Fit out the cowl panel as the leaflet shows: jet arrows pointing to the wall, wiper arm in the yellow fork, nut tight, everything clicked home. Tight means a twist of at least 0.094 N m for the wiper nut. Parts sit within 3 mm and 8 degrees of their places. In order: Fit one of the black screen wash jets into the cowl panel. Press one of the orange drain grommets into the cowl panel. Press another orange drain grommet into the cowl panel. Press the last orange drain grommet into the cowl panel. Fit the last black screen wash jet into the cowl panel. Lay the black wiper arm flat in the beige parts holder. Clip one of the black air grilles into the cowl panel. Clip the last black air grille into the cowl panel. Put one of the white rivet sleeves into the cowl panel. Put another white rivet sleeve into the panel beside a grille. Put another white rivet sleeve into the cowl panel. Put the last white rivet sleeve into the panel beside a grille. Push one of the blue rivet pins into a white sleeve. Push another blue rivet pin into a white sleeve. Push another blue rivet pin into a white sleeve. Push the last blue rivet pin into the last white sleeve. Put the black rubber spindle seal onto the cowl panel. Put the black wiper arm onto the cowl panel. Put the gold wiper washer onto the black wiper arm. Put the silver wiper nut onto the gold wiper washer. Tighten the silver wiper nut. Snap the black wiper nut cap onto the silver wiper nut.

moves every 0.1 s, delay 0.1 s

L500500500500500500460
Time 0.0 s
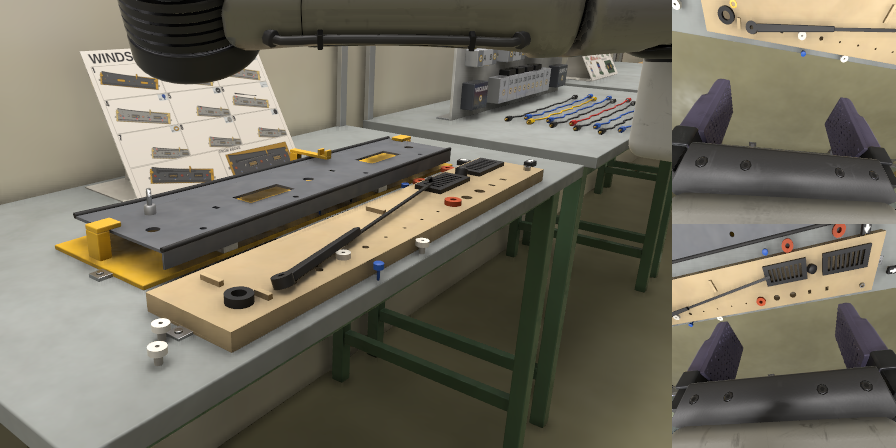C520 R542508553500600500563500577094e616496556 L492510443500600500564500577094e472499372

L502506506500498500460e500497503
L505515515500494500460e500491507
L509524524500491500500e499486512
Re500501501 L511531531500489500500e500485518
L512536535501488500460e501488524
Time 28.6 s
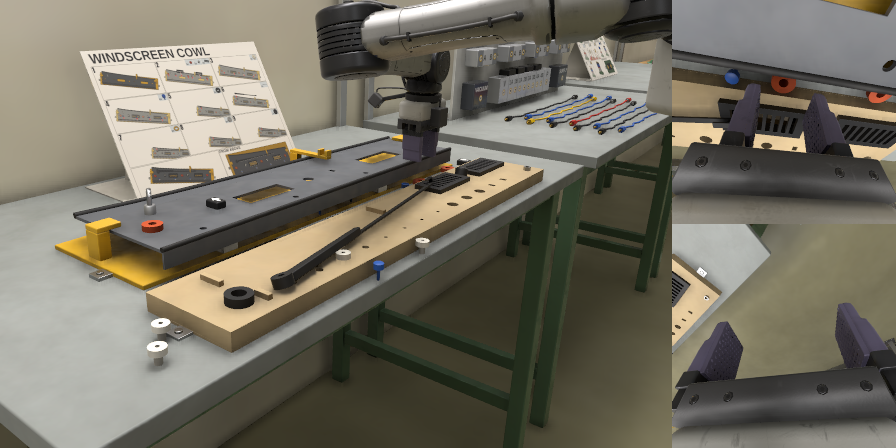C520 R656508618500600500593500537094e722496585 L543575555499600500562500578045e506515484

hold
L500504500
L499509500
L499519499
L500526499500500499500e503509502
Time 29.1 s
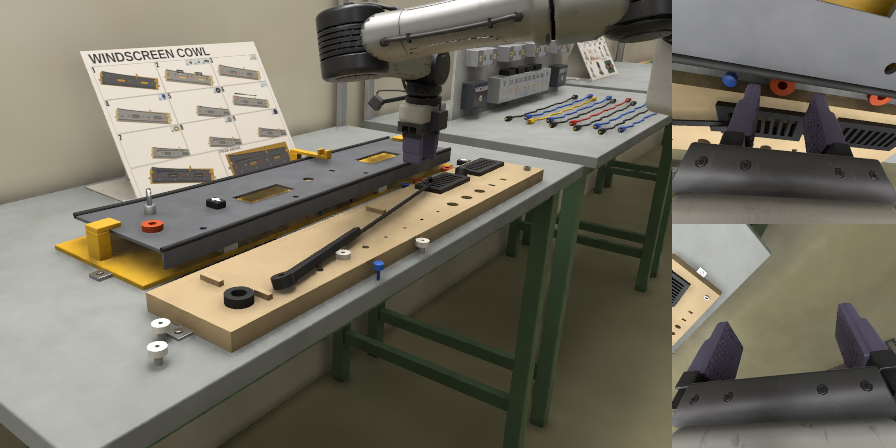C520 R656508617500600500593500537094e722496585 L543577555499600500562500578045e506517484

L501526500e503508502
L500520501
L500512500
hold
hold
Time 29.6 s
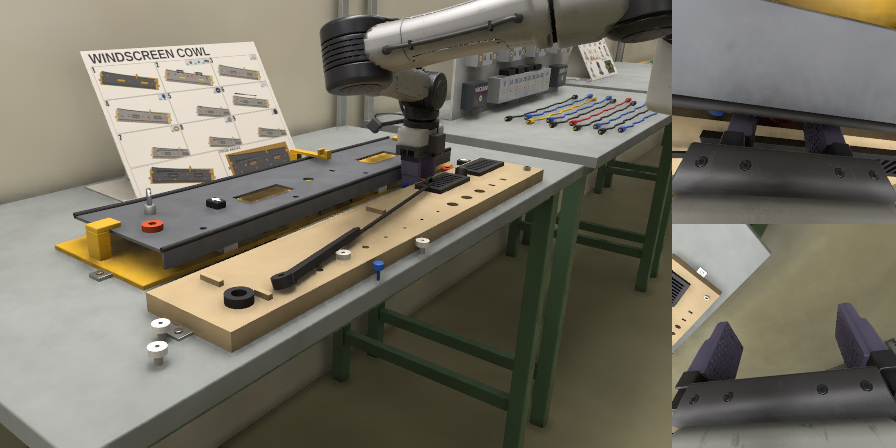C520 R656508617500600500593500537094e722496585 L543588555500600500562500578045e507520485

L500499500500500500460
L500500500500500500460
L500500500500500500460
L500500500500500500460
L500500500500500500466
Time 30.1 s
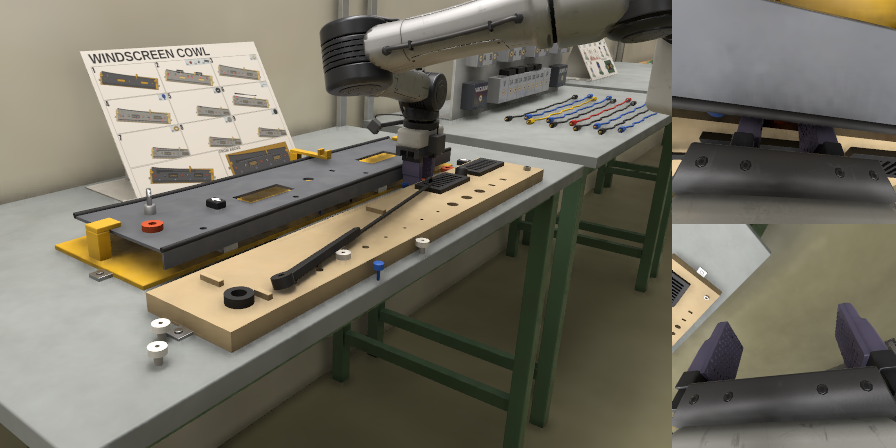C520 R656508617500600500593500537094e722496585 L543588555500600500562500578030e507520484

hold
hold
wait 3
L500487500
L500474500
L499464501
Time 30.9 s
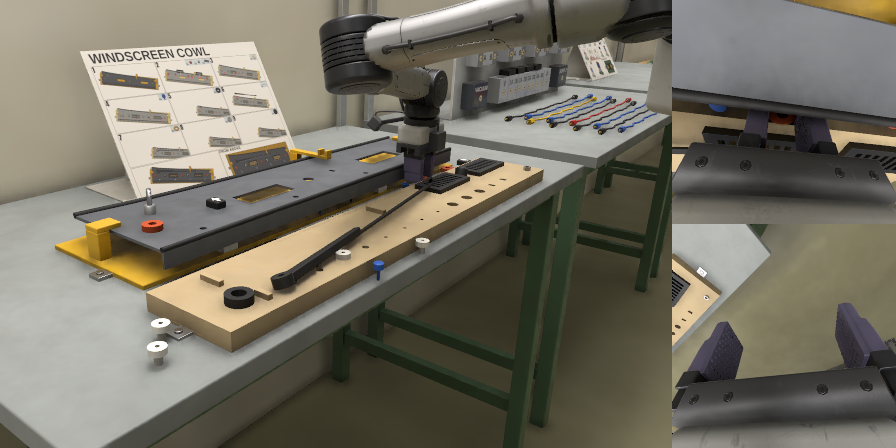C520 R656508617500600500593500537094e722496585 L543582555500600500562500578027e507518484

L497464499
L485469493
L470478485
L458487479e487486467
L451493476e488487464
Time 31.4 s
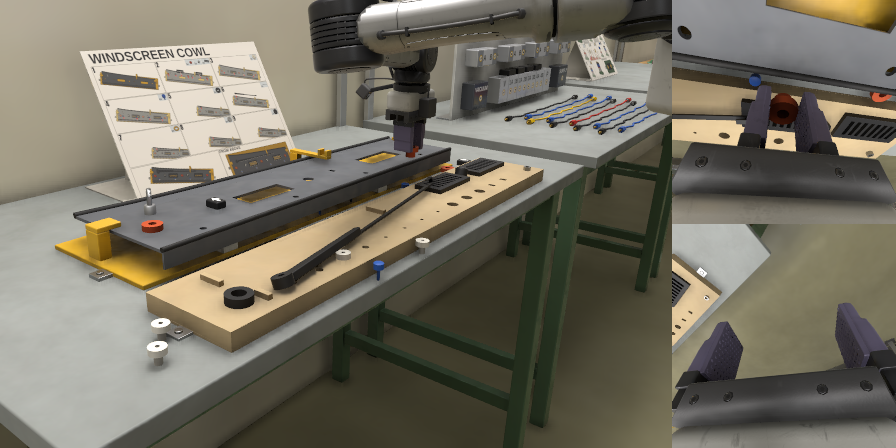C520 R656508617500600500593500537094e722496585 L532569550500600500562500578027e502511475

L449496475
L448497474
L449498475
L449498475
L450498476
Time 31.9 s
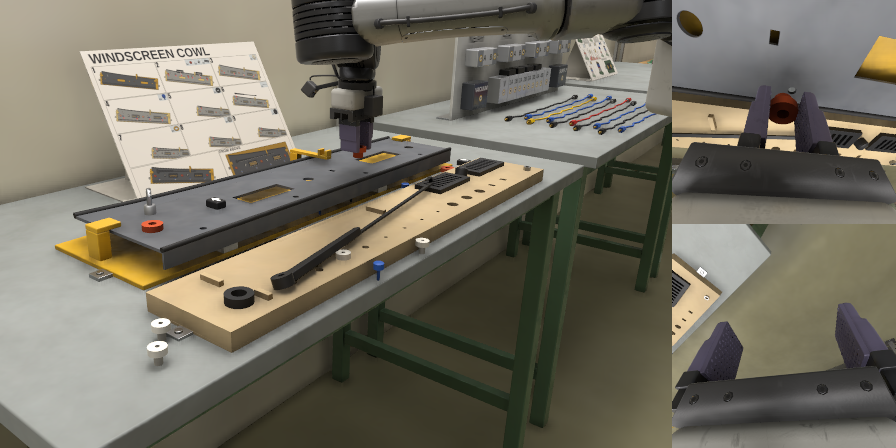C520 R656508617500600500593500537094e722496585 L505567537501600500562500578027e498507457

L453500477
L461502481
L472505486
L486504493
hold
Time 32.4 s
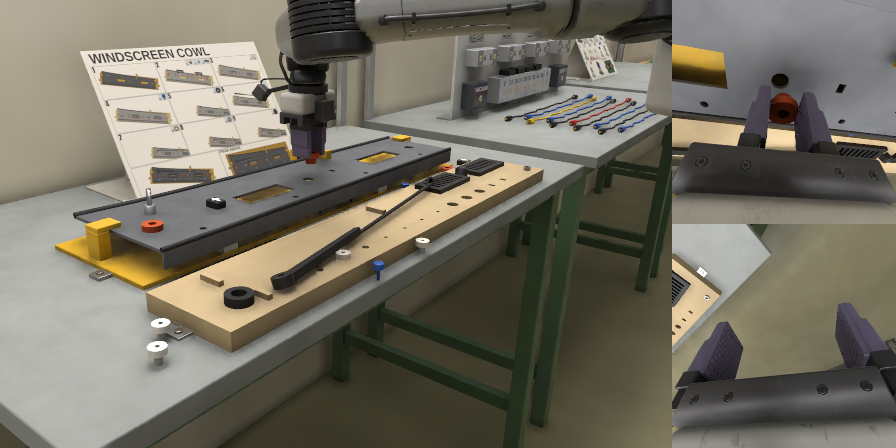C520 R656508617500600500593500537094e722496585 L488568528501600500562500578027e498506449

hold
L500500500
hold
L500504500e500498500
L500510501e500499503
L500514501
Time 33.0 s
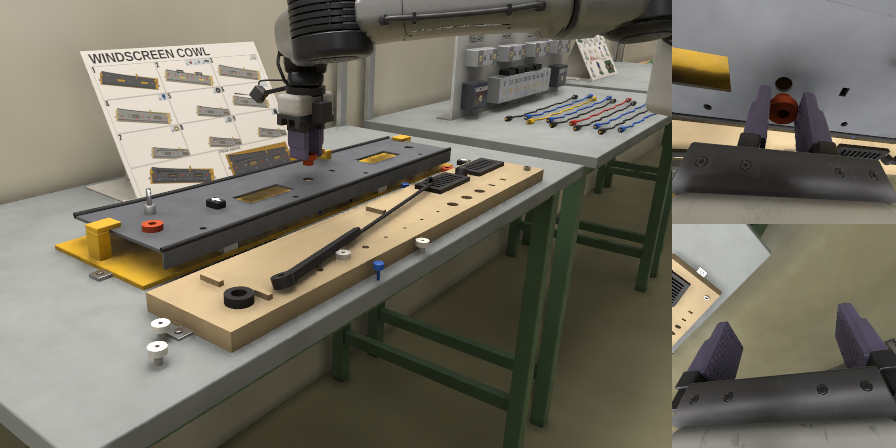C520 R656508617500600500593500537094e722496585 L487569528500600500562500578027e498506449

L500515500
L500513500
L500512500
L500512500
L500512499
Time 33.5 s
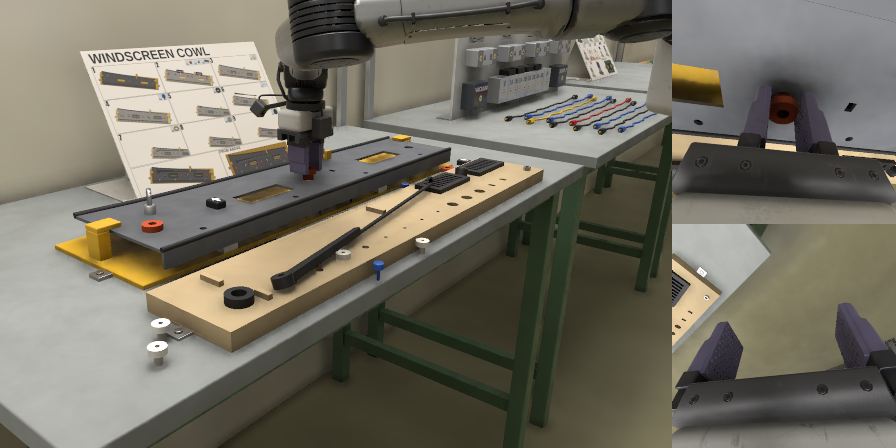C520 R656508617500600500593500537094e722496585 L487576529500600500562500578027e498508451

L500508500
L500505500
L500505500500500501500
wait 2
L500502500
L500499500
hold
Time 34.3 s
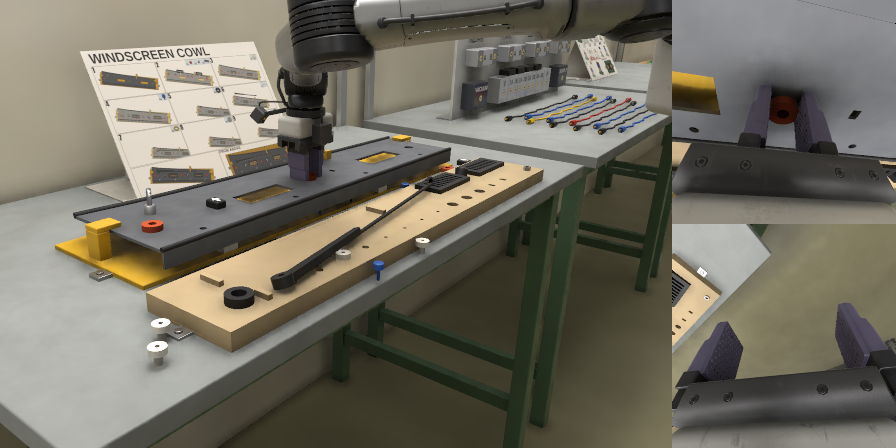C520 R656508617500600500593500537094e722496585 L487578528500600500562500578027e498508451

hold
hold
L500500500500500500515
L500500500500500500510
hold
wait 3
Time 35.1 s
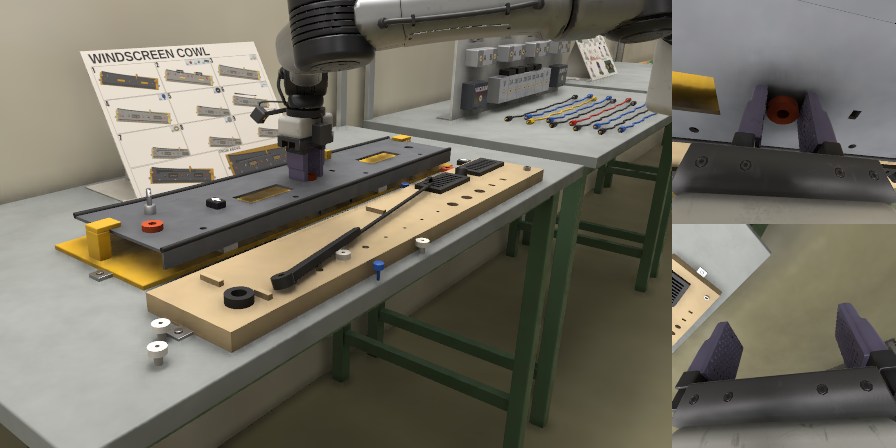C520 R656508617500600500593500537094e722496585 L487578528500600500562500578037e498508451

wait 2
L500494500
L502488502500500500508
L512485509
L525485518
L537490526
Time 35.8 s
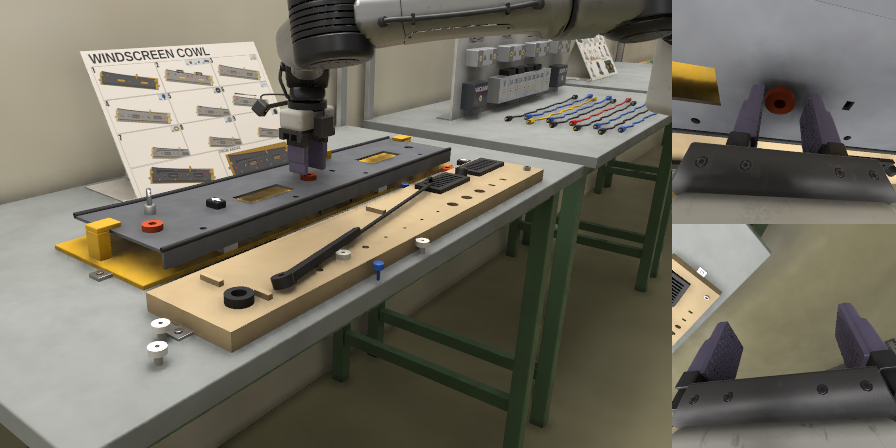C520 R656508617500600500593500537094e722496585 L489574530500600500562500578043e498507451

L543496529
L544500530e503502530
L544501530
L544501531
L545501531
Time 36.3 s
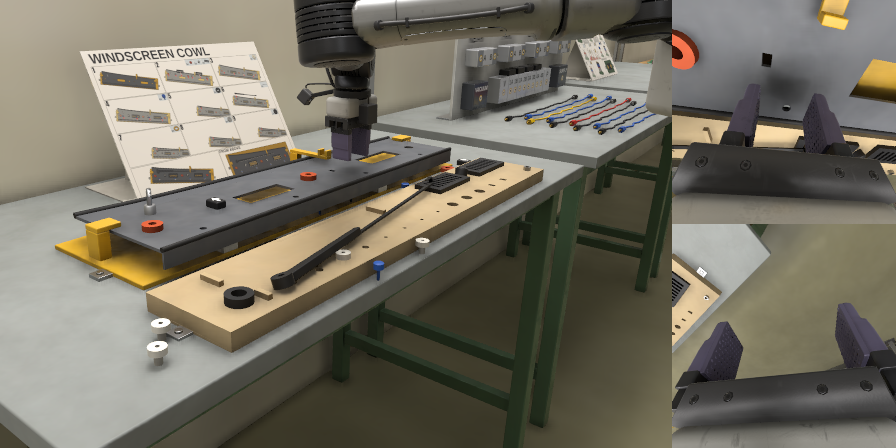C520 R656508617500600500593500537094e722496585 L513572546500600500562500578045e500510469

L545501531
L544501530
L544501530
L544501531e518504541
L544501531
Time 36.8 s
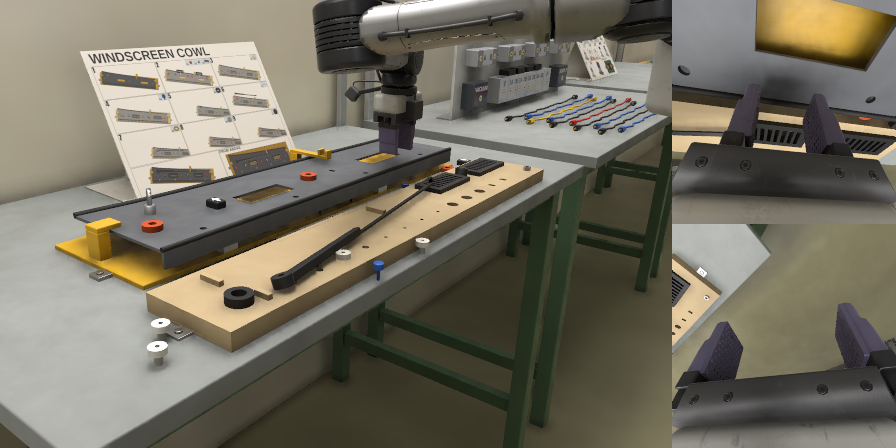C520 R656508617500600500593500537094e722496585 L534572560500600500562500578045e506513484

L544501530
L543503529
L540503527
L532505522
L522506515e515502518
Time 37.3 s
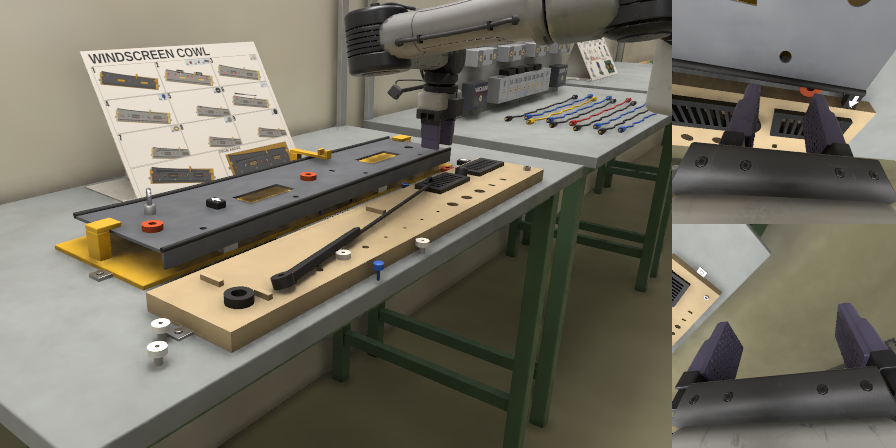C520 R656508617500600500593500537094e722496585 L558573577500600500562500578045e520517507

L511505508
L504501503
hold
hold
L500509500
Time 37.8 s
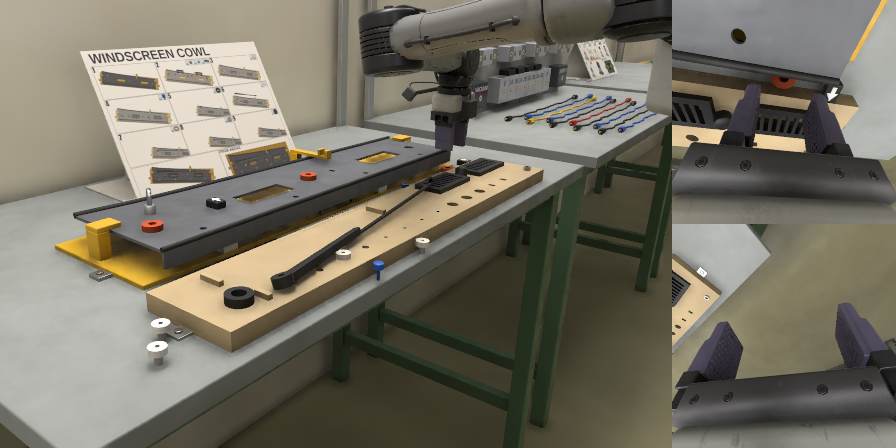C520 R656508617500600500593500537094e722496585 L562575580500600500562500578045e522517510

L500519500
L500524499
L500523499
L500520500
L500516500
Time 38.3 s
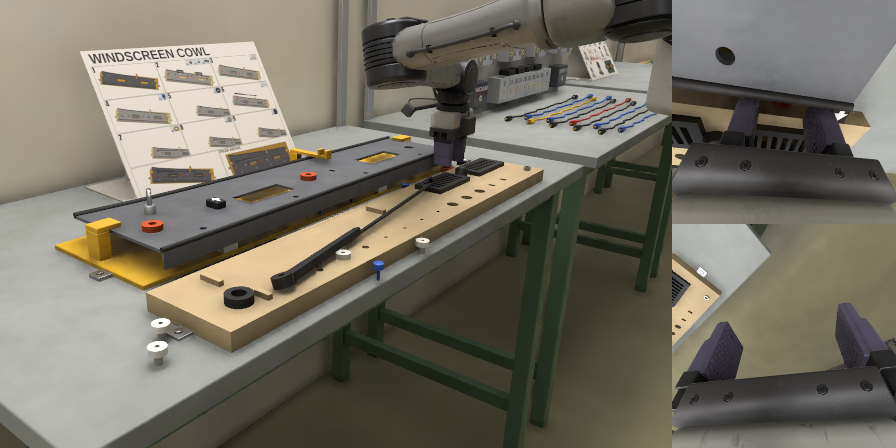C520 R656508617500600500593500537094e722496585 L562585580500600500562500578045e524523510

L500509500
hold
hold
L500500500500500500460
L500500500500500500460
L500500500500500500460
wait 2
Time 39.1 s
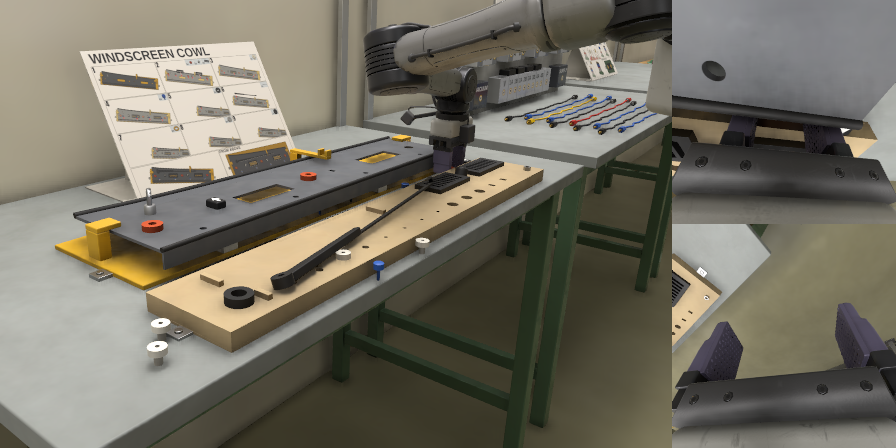C520 R656508617500600500593500537094e722496585 L562588580500600500562500578045e524524510

L500500500500500500463
hold
hold
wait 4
L500487500
L500474500
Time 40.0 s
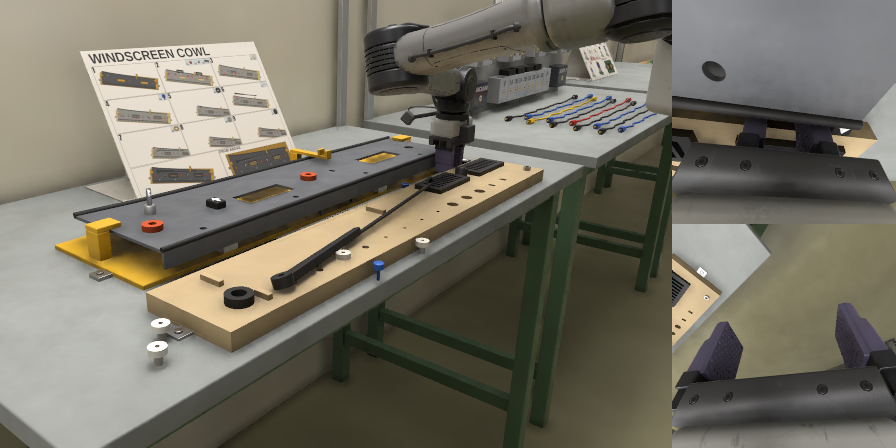C520 R656508617500600500593500537094e722496585 L562588580500600500562500578028e524524510

L499464501e494479502
L498464502
L488468510
L475476518
L464485526
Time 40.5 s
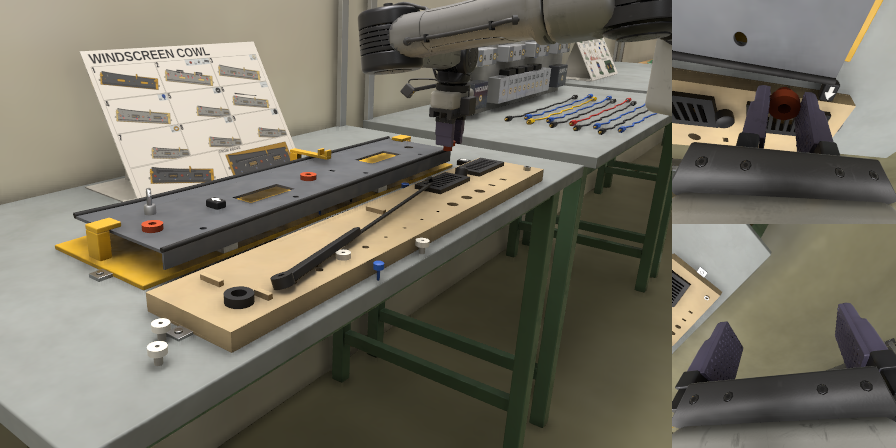C520 R656508617500600500593500537094e722496585 L559571582500600500562500578028e522514510

L461492529
L467498525
L476502518
L487503510
hold
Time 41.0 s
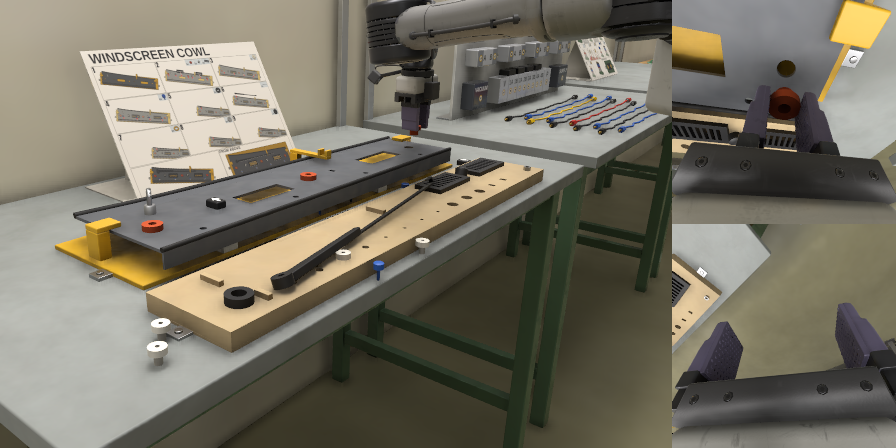C520 R656508617500600500593500537094e722496585 L543568594501600500562500578028e526513515

hold
L500500500
L500501500
L500507500
L500513500
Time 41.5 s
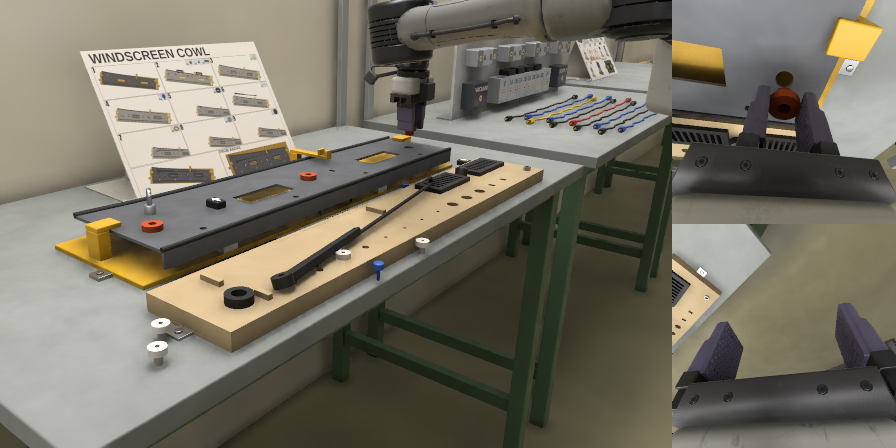C520 R656508617500600500593500537094e722496585 L542568595500600500562500578028e526513515

L500515500500500501500
L500514500
L500513501
L500512500
L500512500
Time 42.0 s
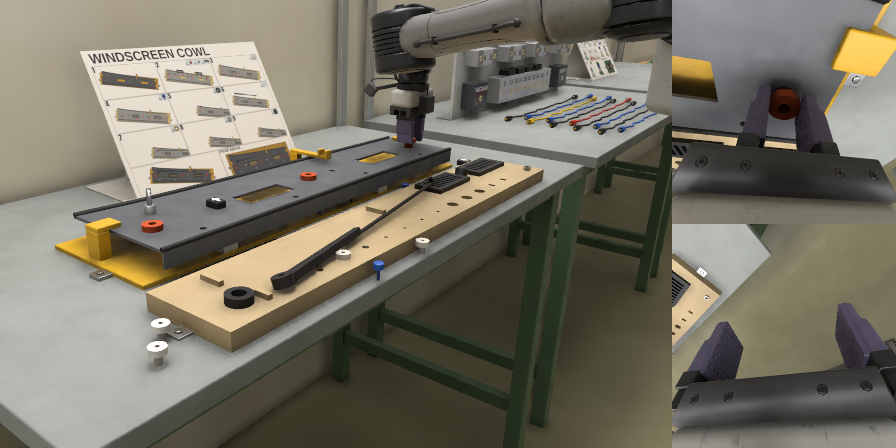C520 R656508617500600500593500537094e722496585 L542576595499600500562500578028e527516516

L500511500e502502501
L500507500
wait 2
L500502500
L500499500
hold
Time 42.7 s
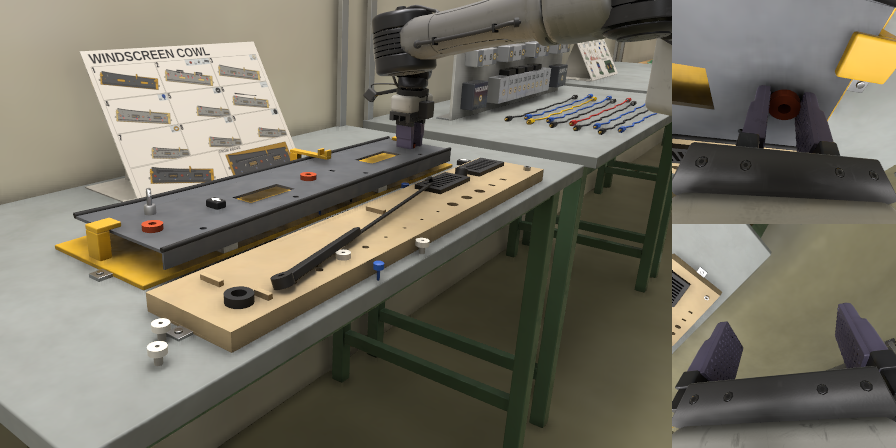C520 R656508617500600500593500537094e722496585 L542578595499600500562500578028e528517516

hold
hold
L500500500500500500514
L500500500500500500510
hold
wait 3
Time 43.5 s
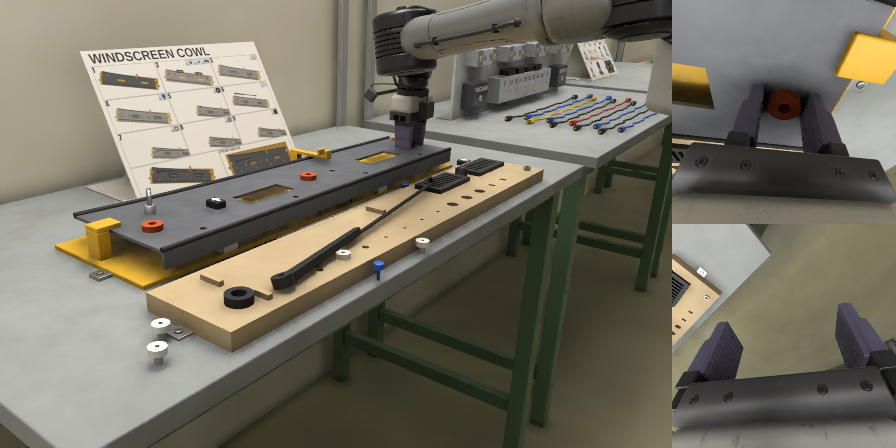C520 R656508617500600500593500537094e722496585 L542578595499600500562501578038e528517516

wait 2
L500494500
L502488500500500500496
L513485499
L526486498500499500500
L538492497500498500500
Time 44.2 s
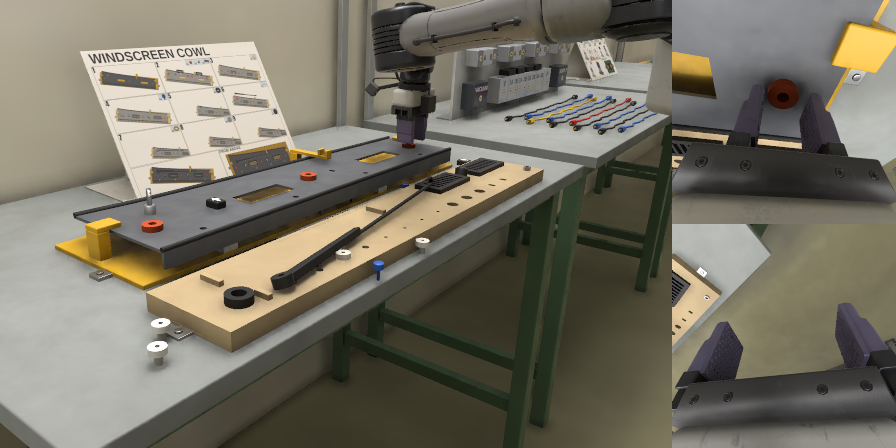C520 R656508617500600500593500537094e722496585 L544574595499600500562500578038e527516516

L544498496500498499500
L544502495500498499500e509502508
L541503496500498500500e511501510
L532505497500498500500e510503508
L524506498
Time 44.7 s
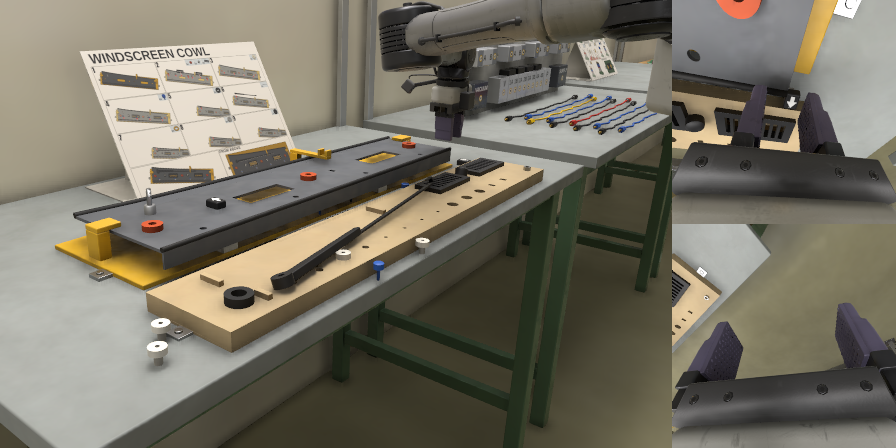C520 R656508617500600500593500537094e722496585 L565573593499600500559500580034e531516519

L512504498
L504502499
hold
hold
L500509500
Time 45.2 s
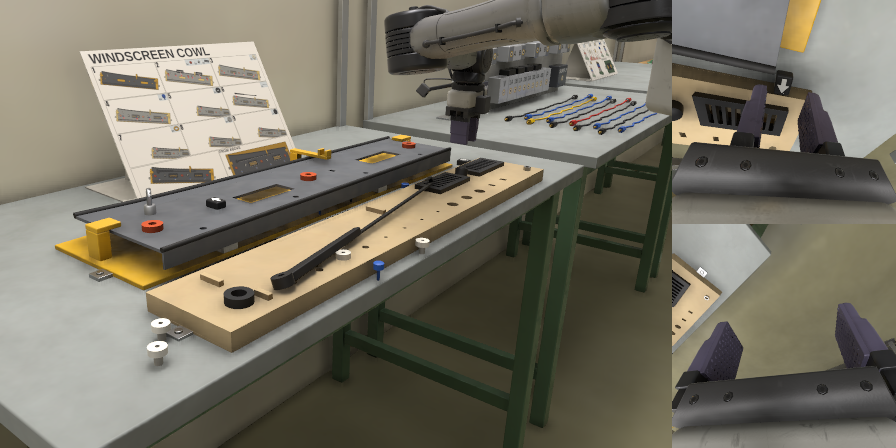C520 R656508617500600500593500537094e722496585 L572574592500600500559500581034e533517520

L500518500
L500523500500501500500
L500522500
L500520500500501500500
L500515500
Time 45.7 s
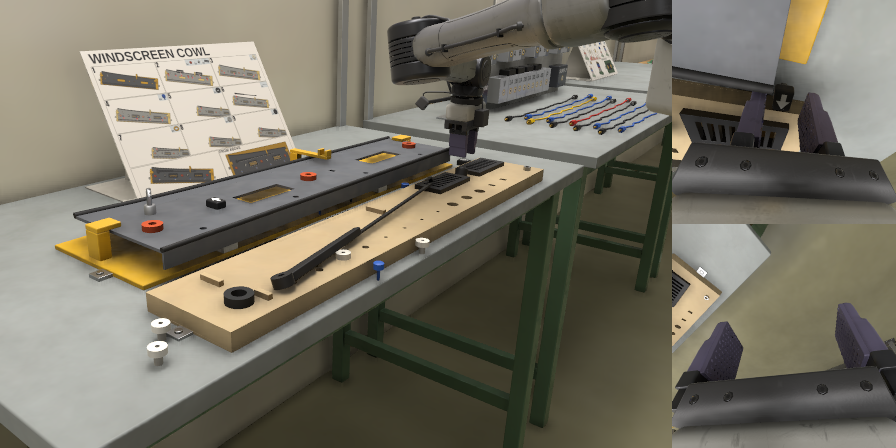C520 R656508617500600500593500537094e722496585 L572584592500600500559500580034e535523520

L500508500
hold
hold
L500500500500501500466
hold
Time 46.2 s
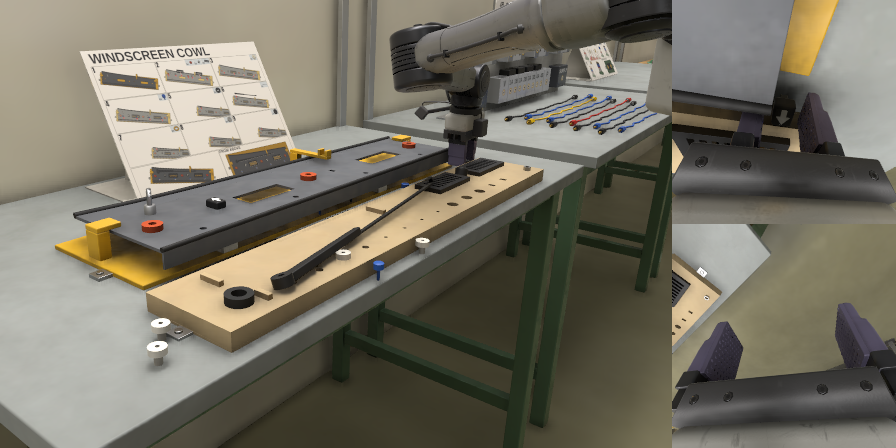C520 R656508617500600500593500537094e722496585 L572587592500600500560500580034e536524520

L500500500500500500500
hold
hold
hold
hold
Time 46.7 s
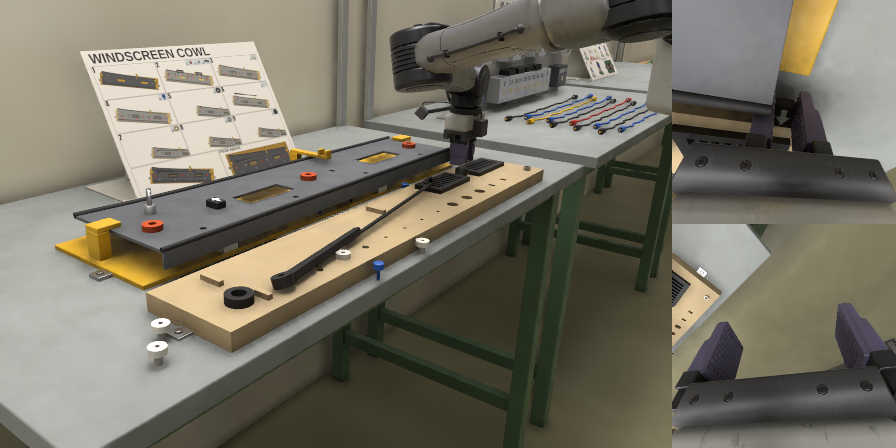C520 R656508617500600500593500537094e722496585 L572587592500600500560500580019e536524520

hold
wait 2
L500487500
L500474500e494484501
L499464501
L498464500500501500500
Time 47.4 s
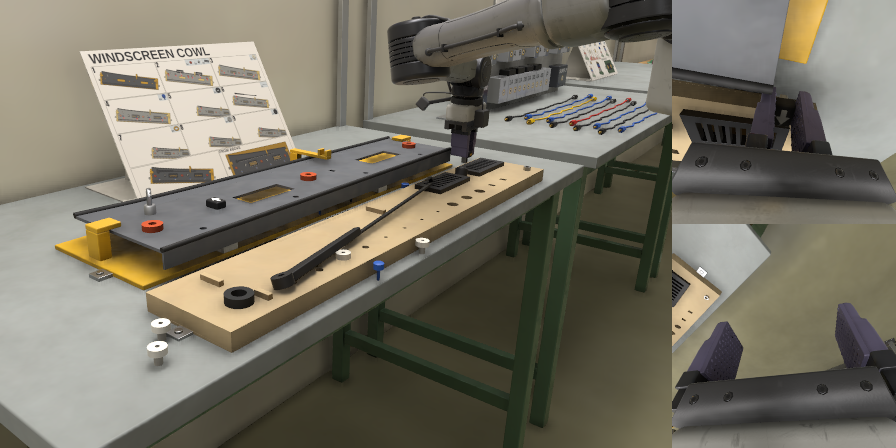C520 R656508617500600500593500537094e722496585 L572578592500600500560500580019e534519520

L495472496500508500500
L490482491499516500500
L482490487499524500500
L477493485500528500500
L475496483500530500500
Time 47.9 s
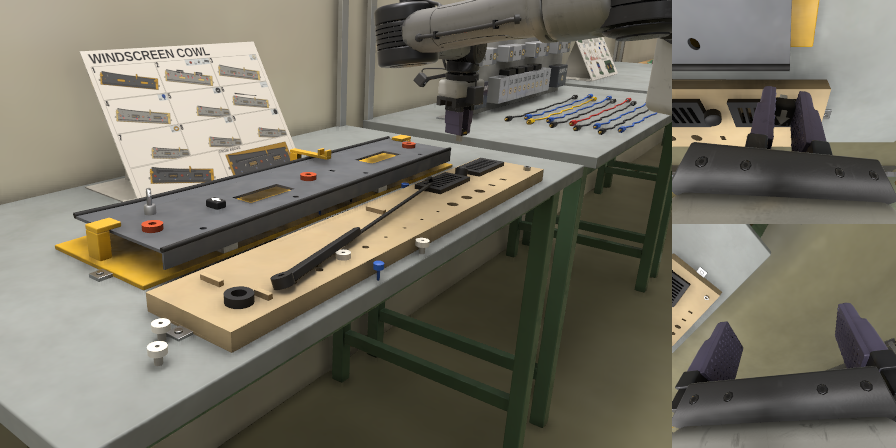C520 R656508618500600500593500537094e722496585 L565568587500600500582500557019e526514515

L475498482500530500500e480492481
L475499482499530500500
L475499482500530500500
L475499482500530500500
L475499482499530500500
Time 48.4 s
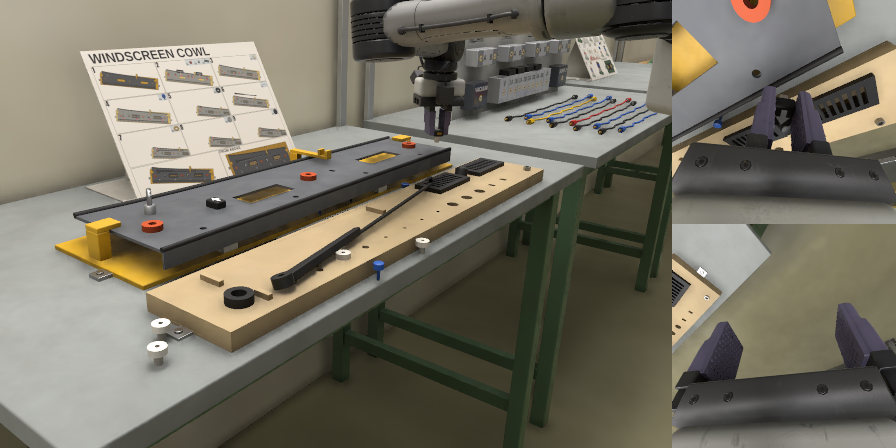C520 R656508618500600500593500537094e722496585 L553567579500600501599500511019e518511507

L475499482499530500500
L474499482500530500500
L474500482500531500500
L475500482500531500500e487493479
L475499482500530500500
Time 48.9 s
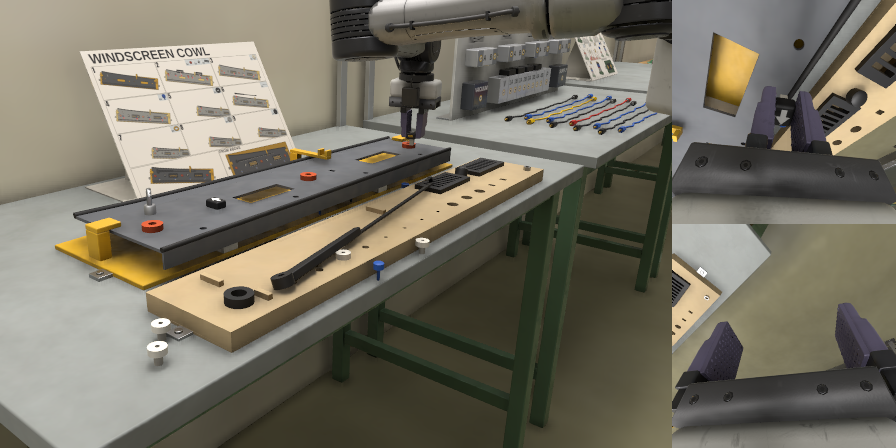C520 R656508617500600500593500537094e722496585 L538567568500600500588500452019e509509493

L475498482500530500500
L475499482500530500500
L475500482500530500500
L475499482500530500500
L474499482500531501500
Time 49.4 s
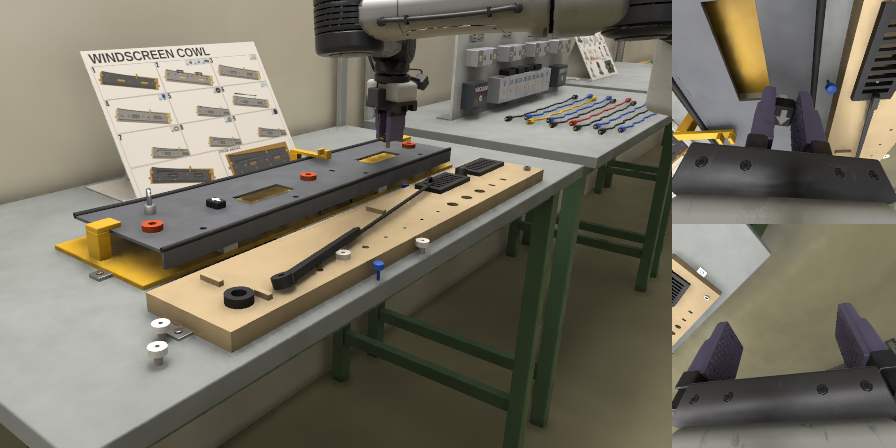C520 R656508617500600500593500537094e722496585 L525567559500600500550500414019e503507481

L474499483500531501500
L475500483500530500500e493493479
L475499482500530500500
L475499482500530500500
L476500482499531500500
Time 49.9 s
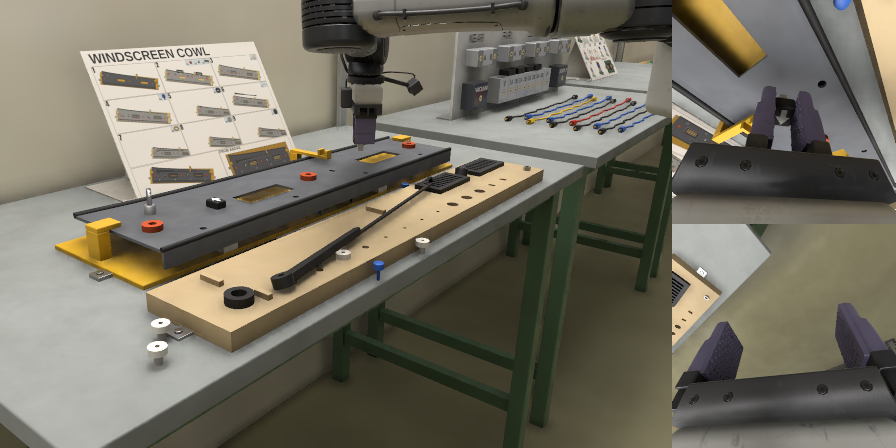C520 R656508617500600500593500537094e722496585 L513566551500600500503500400019e500505472

L477501484499531500500
L479501486500530500500
L483502488500529500500
L487503490500526501500
L491504493500521501500
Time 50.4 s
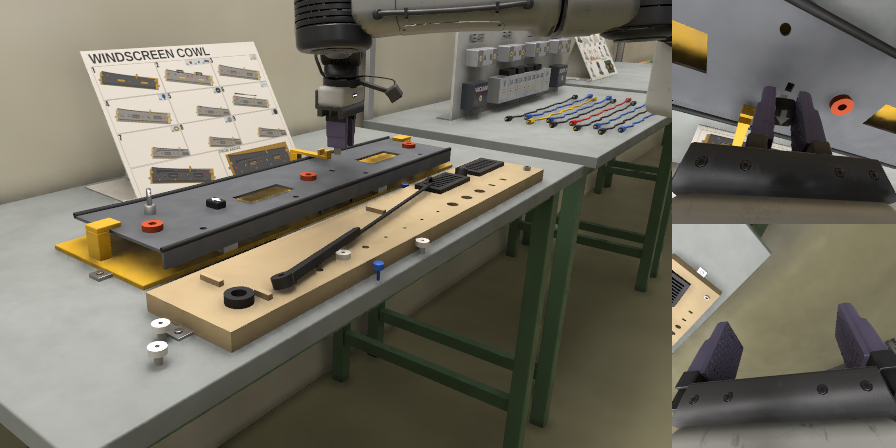C520 R656508617500600500593500537094e722496585 L503567543500600500451500413019e499505464

L495503497500513500500
hold
hold
hold
L500511500e501501502
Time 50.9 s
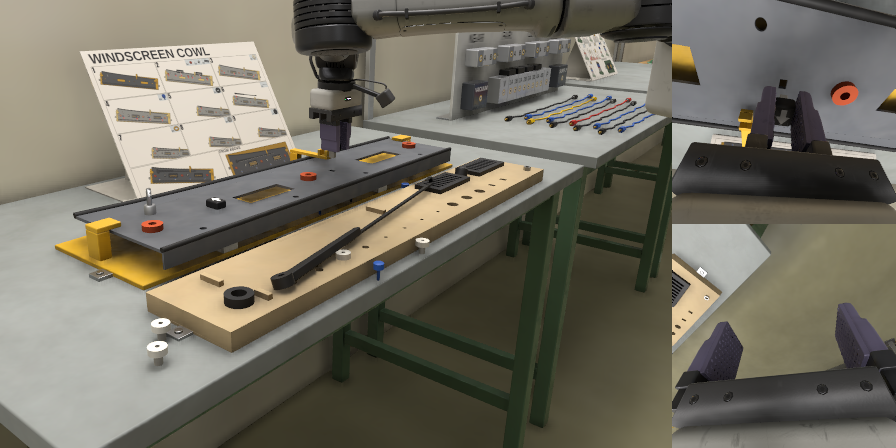C520 R656508617500600500593500537094e722496585 L501568542500600500438500422019e498505462

L500521500e501503502
L501521499500500499500
L501514499
L500508500
L500509500
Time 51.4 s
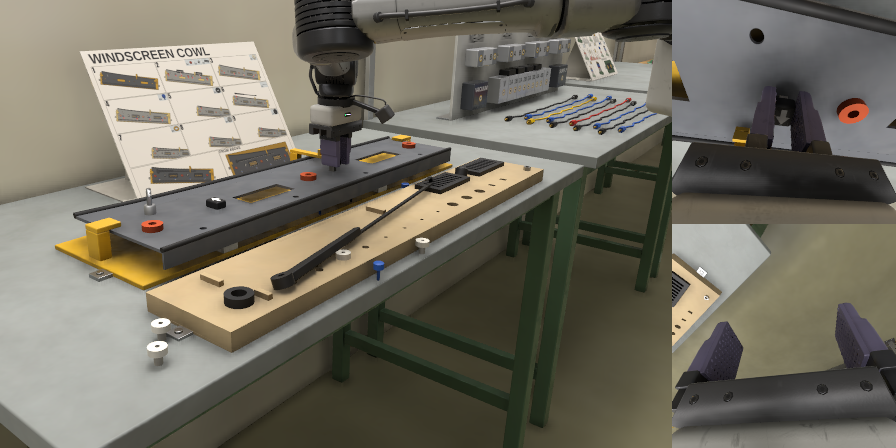C520 R656508617500600500593500537094e722496585 L501575542501600500438500422019e499506463

L500509500
L500509500
hold
L500505500
hold
hold
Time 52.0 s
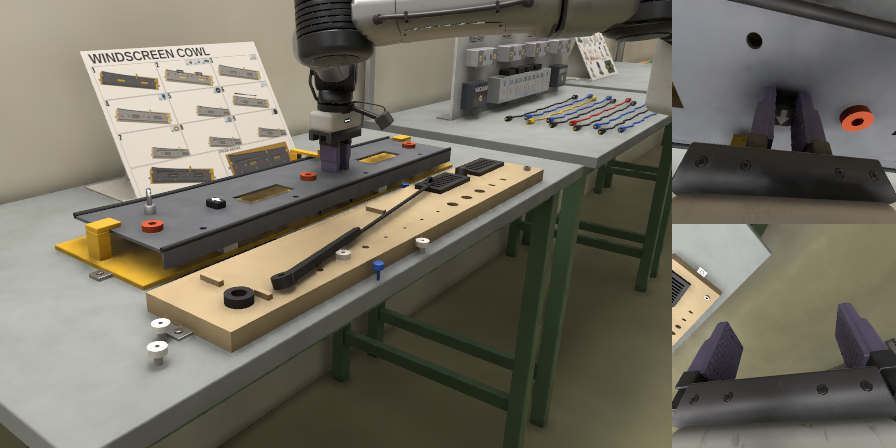C520 R656508617500600500593500537094e722496585 L501578542501600500438500422019e499508464

L500502500
L500499500
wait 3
L500500500500500500514
L500500500500500500510
hold
hold
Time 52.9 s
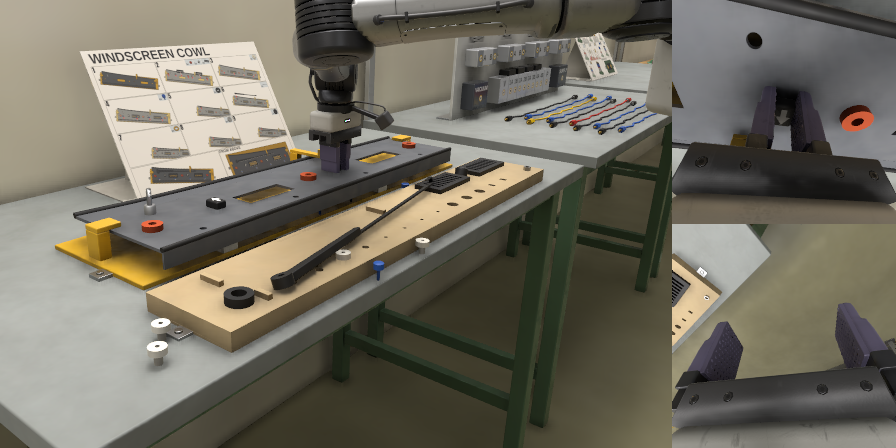C520 R656508617500600500593500537094e722496585 L501578542501600500438500422023e499508464

hold
hold
hold
hold
hold
hold
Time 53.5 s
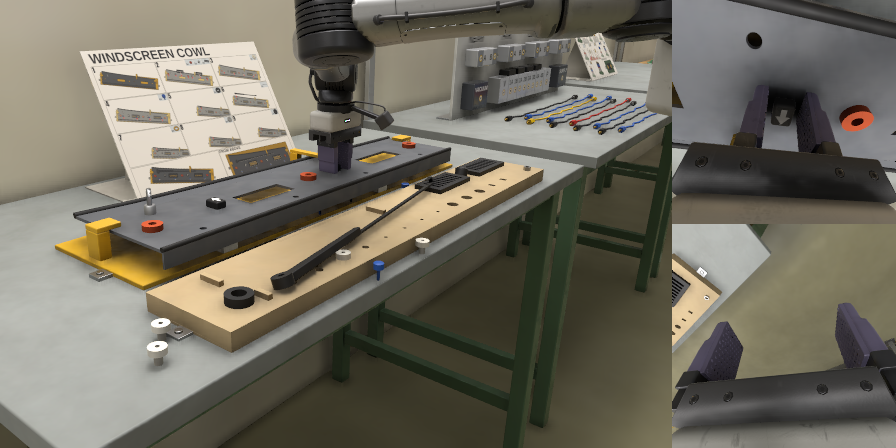C520 R656508617500600500593500537094e722496585 L501578542501600500438500422029e499508464

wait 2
L500493500
L500485498500499500488
L501482490499493501500
L502485480497485502500
L504490470496478502500
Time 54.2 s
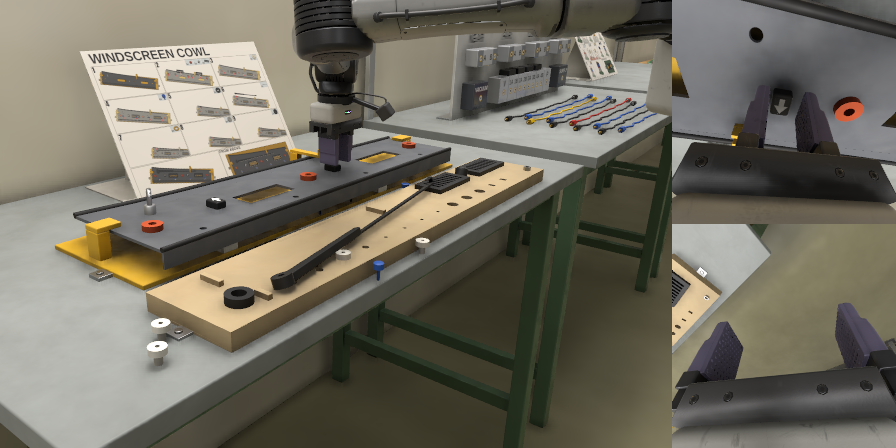C520 R656508618500600500593500537094e722496585 L501572539500600499443499418022e498505459

L505494464496473501500
L506497461495471501500
L506498461495472501500
L506499461495472500500
L506500460495471500500
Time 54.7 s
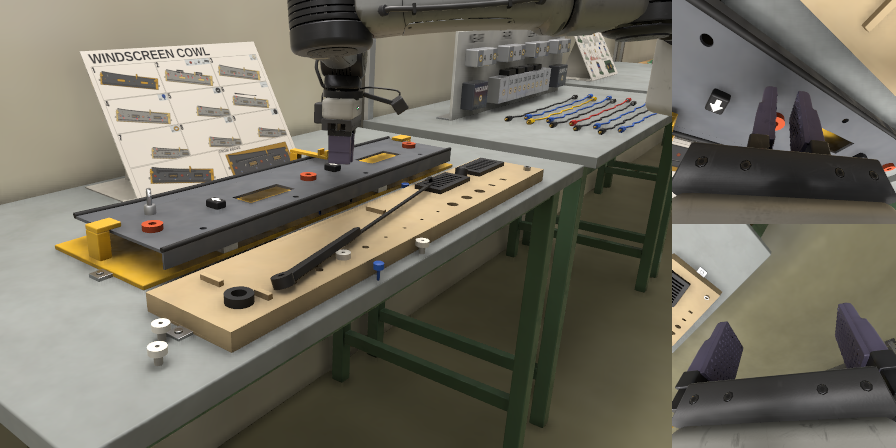C520 R656508617500600500593500537094e722496585 L504569520499600491488491401017e498503444

L507500460495471499500
L507499461495472499500
L507499461495472498500
L507499461495472498500
L507499461495472497500
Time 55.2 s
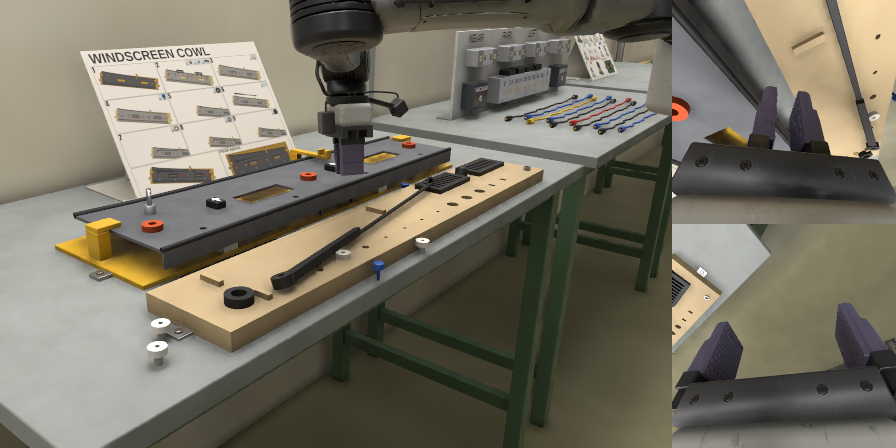C520 R656508617500600500593500537094e722496585 L507569501507599485534483407017e499501430

L507500463496472497500
L507501466496472496500
L506502471497472496500
Re500500501 L504503477497475497500e509497477
L503504484498481497500
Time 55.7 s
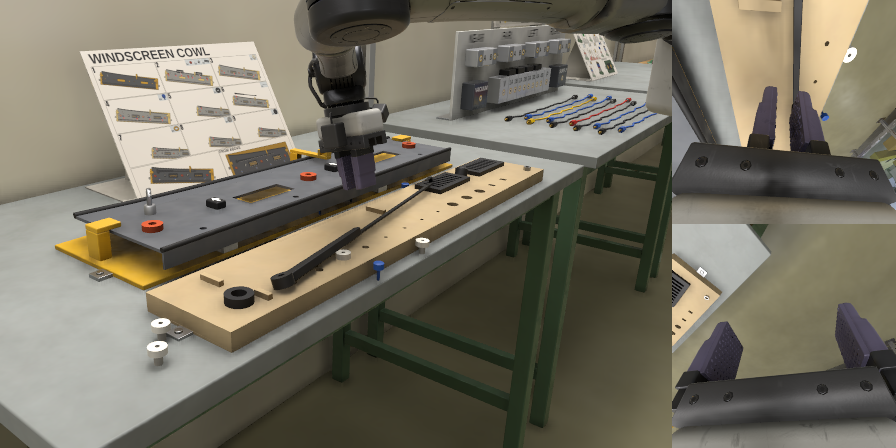C520 R656508617500600500593500537094e722496585 L510569483521597485574474437017e504496414

L502503492499489498500
hold
hold
hold
L503509498
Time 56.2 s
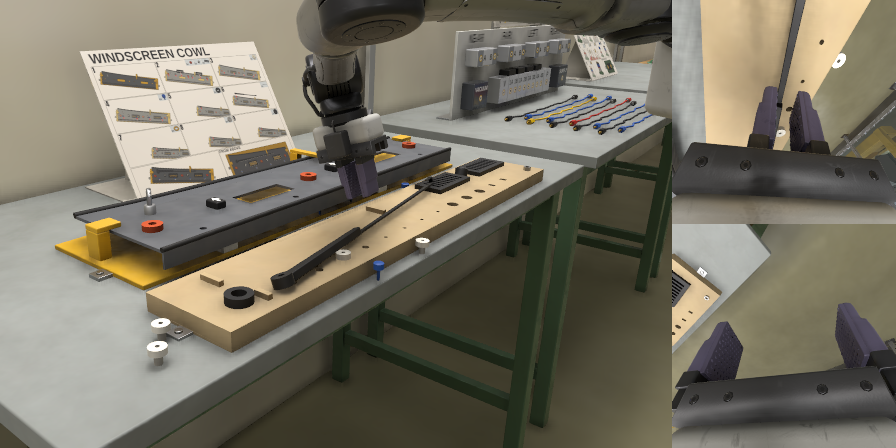C520 R656508618500600500593500537094e722496585 L511571479526596487583471453017e506496409

L505518497
L506523497
L506523498
L505520498
L504515498
